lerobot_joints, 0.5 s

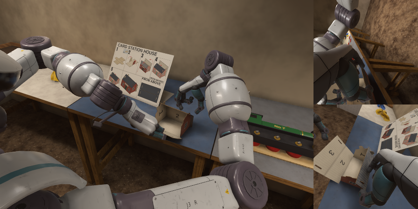R joints 103 37 -43 84 89 -102 -39, 792 -208 111, -12 -16 -98, 12 98 -17, 40, tips 22 17 145, 22 99 147, 8 54 93. L joints 133 29 -96 131 49 -55 14, 589 -141 94, 59 -1 -81, 3 100 1, 40, tips 22 -17 146, 22 -100 147, 8 -54 93. Torso joints 279. Base. Camera 103 -441 615, 71 42 -56, 52 -85 2
{"right_j1.pos": 103.1, "right_j2.pos": 36.6, "right_j3.pos": -43.4, "right_j4.pos": 83.6, "right_j5.pos": 89.5, "right_j6.pos": -102.4, "right_j7.pos": -39.2, "right_grip.pos": 33, "right_thumb_x.pos": 21.9, "right_thumb_y.pos": 16.9, "right_thumb_z.pos": 144.6, "right_index_x.pos": 21.8, "right_index_y.pos": 99.4, "right_index_z.pos": 146.8, "right_middle_x.pos": 8.2, "right_middle_y.pos": 54.3, "right_middle_z.pos": 93.2, "left_j1.pos": 133.0, "left_j2.pos": 29.3, "left_j3.pos": -96.4, "left_j4.pos": 131.2, "left_j5.pos": 48.8, "left_j6.pos": -54.6, "left_j7.pos": 13.7, "left_grip.pos": 33, "left_thumb_x.pos": 22.2, "left_thumb_y.pos": -16.9, "left_thumb_z.pos": 145.5, "left_index_x.pos": 21.9, "left_index_y.pos": -99.8, "left_index_z.pos": 146.5, "left_middle_x.pos": 8.4, "left_middle_y.pos": -54.2, "left_middle_z.pos": 92.9, "t1.pos": 278.6, "forward.pos": 0.0, "left.pos": 0.0, "turn_left.pos": 0.0}

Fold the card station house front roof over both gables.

{"right_j1.pos": 102.8, "right_j2.pos": 36.7, "right_j3.pos": -43.4, "right_j4.pos": 83.8, "right_j5.pos": 89.3, "right_j6.pos": -102.2, "right_j7.pos": -39.1, "right_grip.pos": 34, "right_thumb_x.pos": 21.8, "right_thumb_y.pos": 16.8, "right_thumb_z.pos": 144.6, "right_index_x.pos": 21.6, "right_index_y.pos": 99.4, "right_index_z.pos": 146.8, "right_middle_x.pos": 8.2, "right_middle_y.pos": 54.4, "right_middle_z.pos": 93.1, "left_j1.pos": 132.2, "left_j2.pos": 29.4, "left_j3.pos": -96.8, "left_j4.pos": 130.8, "left_j5.pos": 47.9, "left_j6.pos": -54.2, "left_j7.pos": 13.4, "left_grip.pos": 34, "left_thumb_x.pos": 21.8, "left_thumb_y.pos": -16.3, "left_thumb_z.pos": 145.5, "left_index_x.pos": 21.9, "left_index_y.pos": -99.6, "left_index_z.pos": 146.5, "left_middle_x.pos": 8.4, "left_middle_y.pos": -54.2, "left_middle_z.pos": 93.0, "t1.pos": 278.6, "forward.pos": 0.0, "left.pos": 0.0, "turn_left.pos": 0.0}
